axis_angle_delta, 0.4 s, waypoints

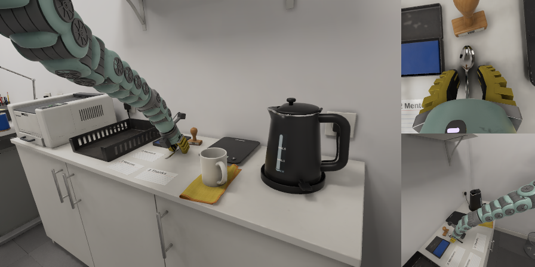R 751 177 18, 50 4 -86, 8 -100 -1, 35. Camera 69 -408 380, 78 54 -32, 55 -83 -7

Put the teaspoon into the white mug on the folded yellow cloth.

position: -0.1 -0.2 -0.2; rotation: -0.08 0.01 -1.00 0.6; gripper: 3.0
